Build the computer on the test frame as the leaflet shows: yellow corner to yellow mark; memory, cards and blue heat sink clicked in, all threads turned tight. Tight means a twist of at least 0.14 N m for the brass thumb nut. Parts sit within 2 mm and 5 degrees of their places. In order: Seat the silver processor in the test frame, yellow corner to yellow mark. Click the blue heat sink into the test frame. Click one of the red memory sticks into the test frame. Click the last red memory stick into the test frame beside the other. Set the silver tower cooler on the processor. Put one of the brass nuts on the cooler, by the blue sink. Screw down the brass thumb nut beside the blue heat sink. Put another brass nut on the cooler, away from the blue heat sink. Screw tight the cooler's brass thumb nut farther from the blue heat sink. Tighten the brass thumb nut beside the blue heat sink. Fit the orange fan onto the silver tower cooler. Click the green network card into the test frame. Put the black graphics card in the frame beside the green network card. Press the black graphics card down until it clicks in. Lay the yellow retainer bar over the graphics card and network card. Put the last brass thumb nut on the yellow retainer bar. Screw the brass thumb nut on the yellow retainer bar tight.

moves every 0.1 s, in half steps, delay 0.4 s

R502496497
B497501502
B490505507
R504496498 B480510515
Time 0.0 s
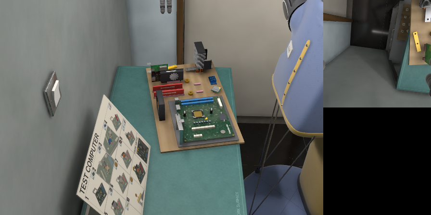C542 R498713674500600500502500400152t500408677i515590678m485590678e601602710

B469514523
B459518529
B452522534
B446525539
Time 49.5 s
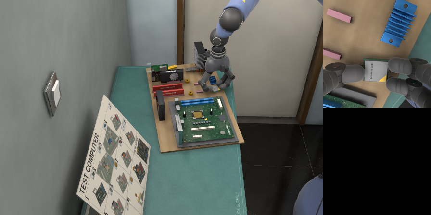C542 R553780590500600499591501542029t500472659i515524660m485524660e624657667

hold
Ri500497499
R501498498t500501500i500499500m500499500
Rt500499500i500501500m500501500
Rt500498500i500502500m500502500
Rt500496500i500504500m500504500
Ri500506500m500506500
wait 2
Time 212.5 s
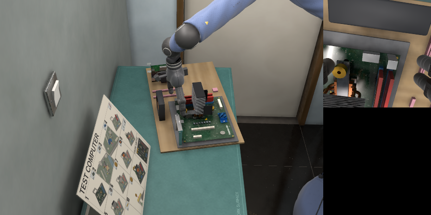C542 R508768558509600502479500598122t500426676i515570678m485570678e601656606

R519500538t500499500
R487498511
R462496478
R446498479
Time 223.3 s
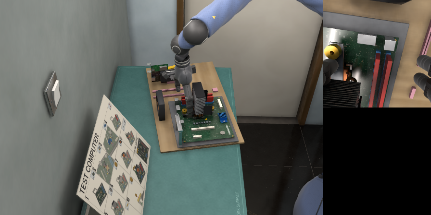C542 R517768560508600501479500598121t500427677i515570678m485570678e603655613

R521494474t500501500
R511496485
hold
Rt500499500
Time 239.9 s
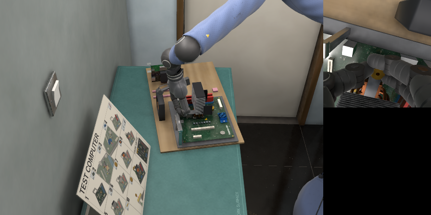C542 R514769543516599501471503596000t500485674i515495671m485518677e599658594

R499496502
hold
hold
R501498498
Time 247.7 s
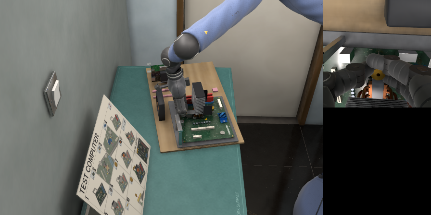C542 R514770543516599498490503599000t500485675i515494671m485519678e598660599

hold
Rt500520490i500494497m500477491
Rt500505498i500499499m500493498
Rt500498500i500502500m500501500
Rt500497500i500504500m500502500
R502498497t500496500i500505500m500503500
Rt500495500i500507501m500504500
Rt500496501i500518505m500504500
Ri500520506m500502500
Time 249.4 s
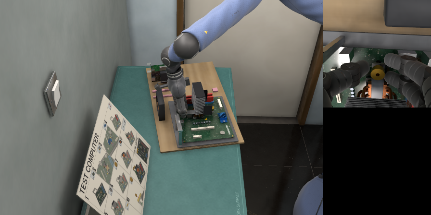C542 R514769544515599498490503599022t500477676i515520677m485523678e598660600

hold
R504496498502486501500
R504496498502472501500
R504496495500464500500
R505498494500464500500
R504498495502464501500
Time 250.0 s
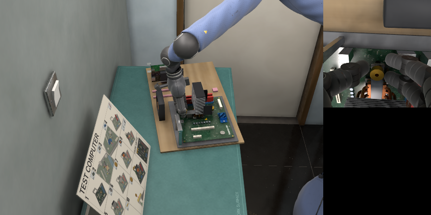C542 R514769544515599499486503599023t500477676i515522678m485523678e599660599

R504498495502464501500
R505498496500464500500
R505498496500466500500
R504496498500466500500
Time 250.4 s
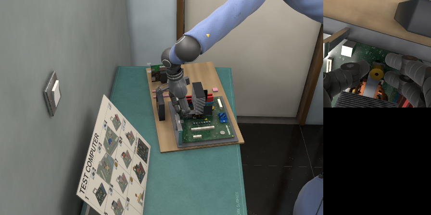C542 R514769543515599503461503592023t500477676i515522678m485523678e601656593

R505496496500468500500
R505496496500480500500
R502498497500492500500
hold
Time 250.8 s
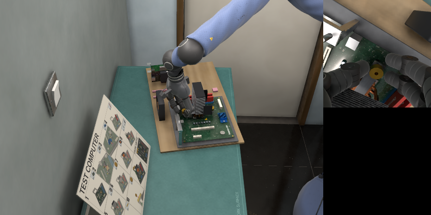C542 R515769543514599507438503578023t500477676i515522678m485523678e603653588

hold
Rt500503500i500497500m500495499
R504498498t500504500i500496500m500494499
Ri500496500
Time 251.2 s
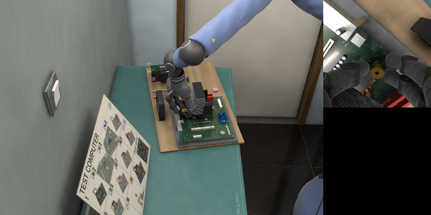C542 R515769543513599508431503572023t500477676i515522678m485523678e604652586

Rt500501500i500496500m500495500
R501498498t500499500i500496500m500501500
Ri500496500
Ri500496500
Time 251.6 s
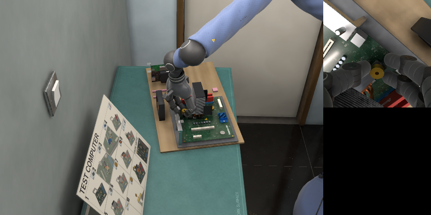C542 R515769543513599508431503572016t500480676i515518678m485519678e604652587

R501498498502502501500i500496500
R501498498502516501500i500496500
R500498500500528500500i500495500
R499498502500534500500i500495500
R499498502500536500500t500506498i500497498m500496498
R500498500500536500500t500519492i500488494m500485495
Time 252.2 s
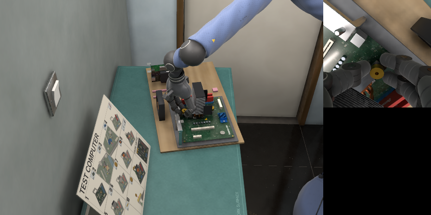C542 R515769543513599509432502574015t500478676i515512678m485520678e603652587

R500498500500536500500t500531485i500479489m500476490
R499498502500536500500t500531483i500479489m500474489
R499496504500536500500m500472488
R499496504500536500500t500529484m500471487
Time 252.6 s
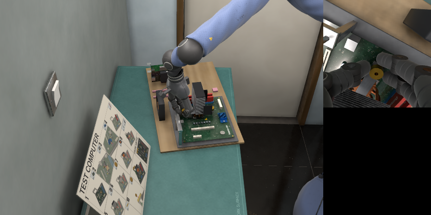C542 R514770543514599505450503587012t500479676i515508678m485519678e602655590

R499496504500534500500
R499498504500522500500
hold
hold
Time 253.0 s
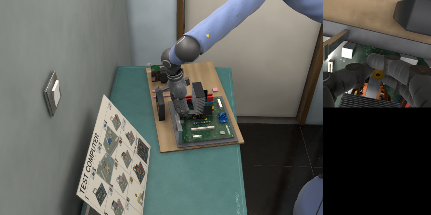C542 R514770543515599501478503597000t500485675i515494671m485518677e599659597

R501498498500500500500
hold
hold
hold
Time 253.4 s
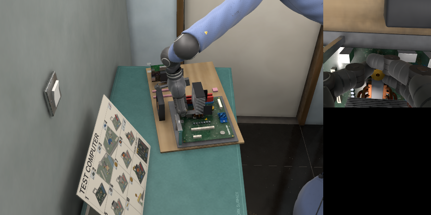C542 R514770543516599499490503599000t500485675i515494671m485518677e598660599

R501498498500500500500
hold
hold
hold
Rt500526486i500491495m500471487
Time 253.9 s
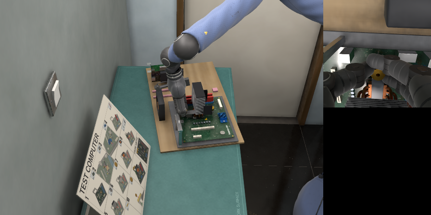C542 R514770543516599499489503599000t500485675i515494671m485519677e598660598

Rt500513494i500496498m500485495
Rt500499500i500501500m500500501
Rt500497500i500503500m500501500
Rt500496500i500504500m500503500
Rt500496500i500505500m500503499
Rt500496501i500514503m500504500
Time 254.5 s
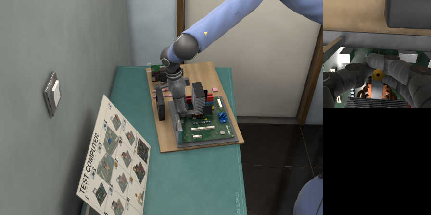C542 R514770543516599499489503599000t500484675i515495671m485519678e598660598

R504496498i500520505m500504500
Rt500498501i500519505m500501500
R503496500i500513504m500498500
R500498503502502501500t500499501
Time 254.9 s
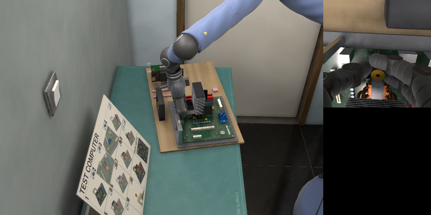C542 R514770543516599498489503599011t500479675i515501672m485523678e598660598

R500498503i500503501
Ri500502501
hold
hold
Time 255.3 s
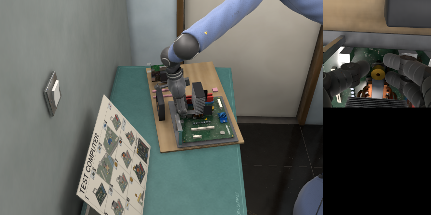C542 R514770543516599499490503599022t500477676i515519677m485523678e599660598

R502476497500492500500
R501456496500478500500
R500450493500454500500
R501452491502438501500
R500432493502452501500
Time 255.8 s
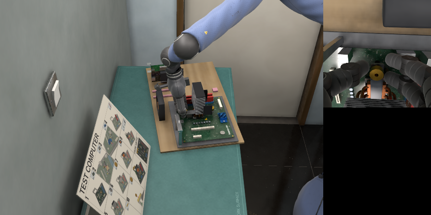C542 R514768544516599499488503599023t500477677i515522678m485522678e599659598

R502408497502474501500
R507392500499490504500
R514394501497496510500
R524424505496500519500
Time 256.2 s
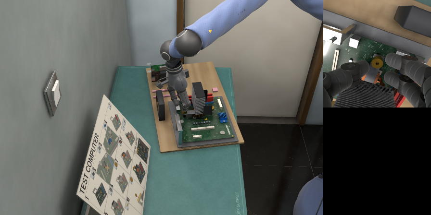C542 R514757543515599505455502589023t500477677i515522678m485522678e605649586

R534456505496500526500
R538472505493498530500
R539478504493496534500
R546488504494496540500
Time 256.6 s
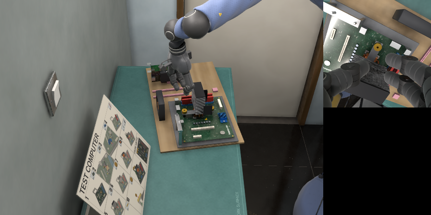C542 R516737543506600504450500587023t500477677i515522678m485522678e615636590

R555496503490496545500
R561500504488496551500e558484625
R566506508489496556500
R570508506490496559500
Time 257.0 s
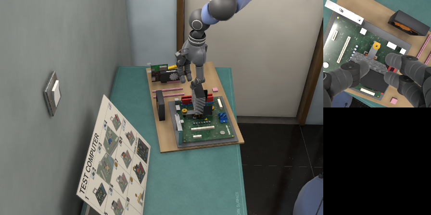C542 R522733545485599501449492586023t500477677i515522678m485522678e622630610

R568510505492496559500
R564516504493496557500
R558528505494496553500e505500511
R555540505495496551500e483506483
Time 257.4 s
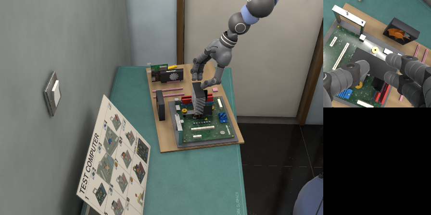C542 R534733546448585493453478585023t500477677i515522678m485522678e635625635

R544566504498496540500e451520455
R530592502500498527500
R514596501501500516500e402570459
R507586497500500507500e399598496
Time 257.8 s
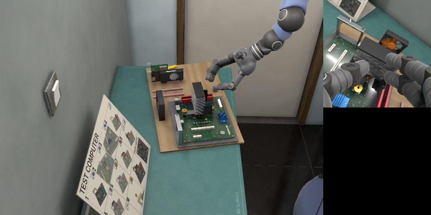C542 R548739548417554487464463586023t500477677i515522678m485522678e640623641

R503564500500500503500e427580509
R502542501
R502518497
R504504495
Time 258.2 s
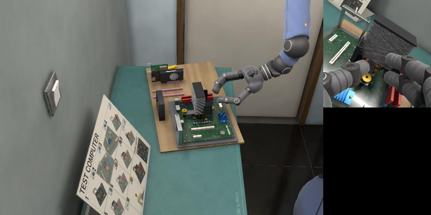C542 R552757548410542486467460585023t500477677i515522678m485522678e622636633

hold
hold
hold
hold
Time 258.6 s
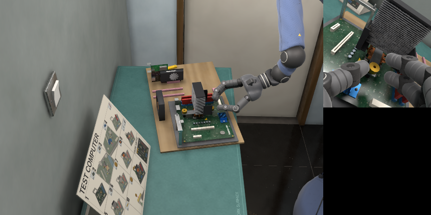C542 R552763548410541486468459585023t500477677i515522678m485522678e617642631

R492506497500494500500
R484514496500488500500
R476520500500482500500
R477518498500480500500
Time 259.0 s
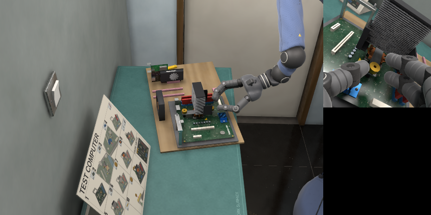C542 R552763548410542486468459585023t500477677i515522678m485522678e617642631

R484512498500482500500
R491506496499484502500
hold
hold
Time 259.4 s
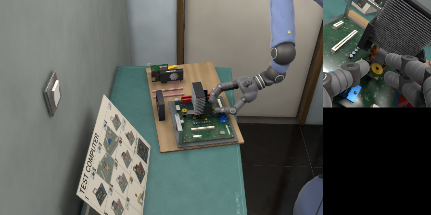C542 R547768548412542477459459581023t500477677i515522678m485522678e616656654

hold
hold
R501496498500498500500t500505500i500495500m500496500
hold
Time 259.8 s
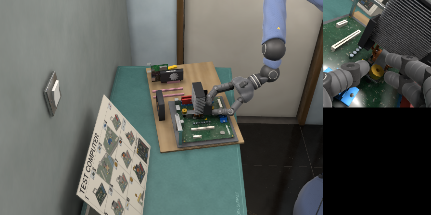C542 R546769548414541471454459579023t500477677i515522678m485522678e618664665

Rt500505500i500495500m500496500
Rt500500499i500495500m500495500
Rt500499499i500495500
Ri500495500m500501500
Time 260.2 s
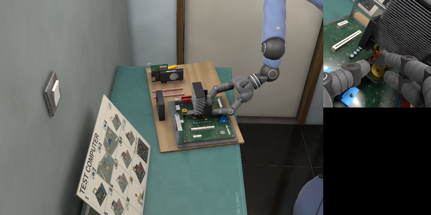C542 R546768548414541471453459578019t500479677i515520678m485520678e619665667

Ri500495500m500501500
Ri500495500
Ri500498500m500499500
R502498497500502500500t500513495i500491495m500489496
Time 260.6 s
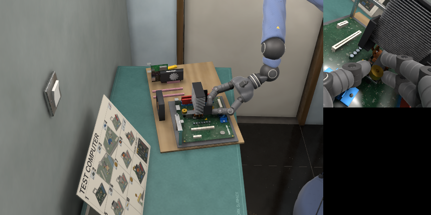C542 R546768548414541470453459578015t500478677i515513678m485517678e619665667

R502498497500510500500t500526488i500482490m500479491e482494467
R502498494500518500500t500534481i500476486m500472486e466470417
R502498494500524500500t500531483i500483491
R501496496502526501500m500470486
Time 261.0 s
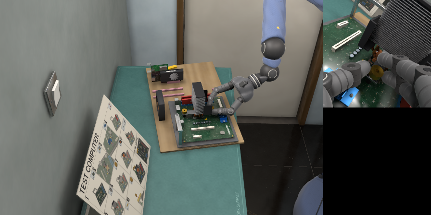C542 R546768548414541470453459578013t500478676i515509678m485518678e619665667

R501494496502526501500t500528485
R500494497502526501500m500469485
R500496497502528501500
R500496497500532500500
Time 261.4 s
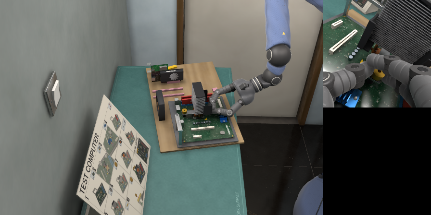C542 R546769547411541481463460584000t500485674i515494670m485517678e613659651

R498496496500536500500
R498496496502540501500e501482345
R498496496502542501500e517476340
R498496496502542501500e533472341
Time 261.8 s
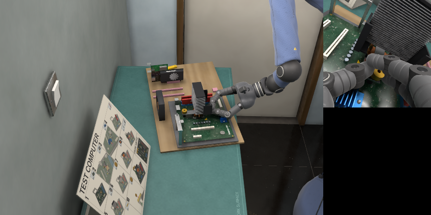C542 R545769546409542500481460590000t500485674i515494670m485517678e608647612

R498496496502540501500e541474357
R498494499500526500500e529486412
hold
R500496503
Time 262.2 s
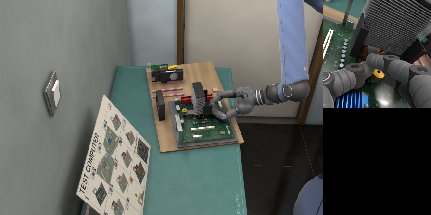C542 R545769546413541525507460591000t500485674i515493670m485517678e611642580

hold
Rt500527486m500468484
hold
hold
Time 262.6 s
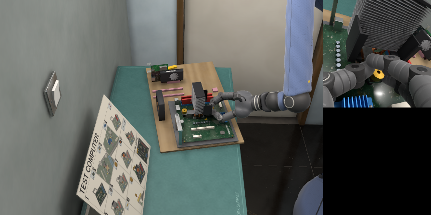C542 R545769546416541535517460590000t500485674i515493670m485517678e615640568

Rt500516493i500495497m500481492
Rt500501500i500499500m500498500
Rt500499500i500501500m500501500
Rt500498500i500503500m500502500
Rt500497499i500504500m500503499
Rt500498499
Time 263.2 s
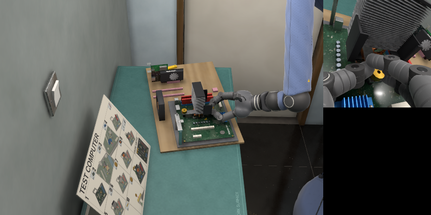C542 R545769546416542535517460590000t500484674i515494670m485518679e615640569

Rt500499500
Ri500510503
Rt500500502i500518506
Rt500498502i500519506e509496484
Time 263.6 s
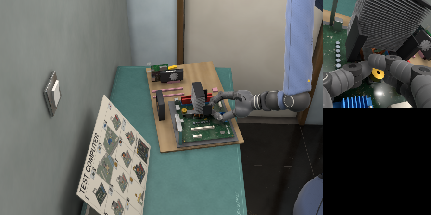C542 R545769546416542535517460590006t500481674i515497670m485521678e615640569

Ri500514505m500499500e518488476
Rt500498501i500508502e519488474
Ri500504501
Ri500503501e505498494
